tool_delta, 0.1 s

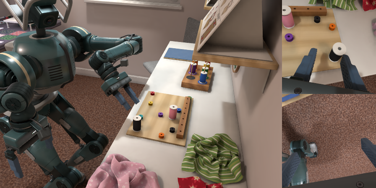R -296 511 491, 0 100 0, -37 0 -93, 110. L -23 474 740, 63 64 -44, -58 0 -82, 44. Base. Camera 571, 1 50 86, 100 -3 0

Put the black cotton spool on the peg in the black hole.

R500500500500500500500 L499522510498500501500 B500500500
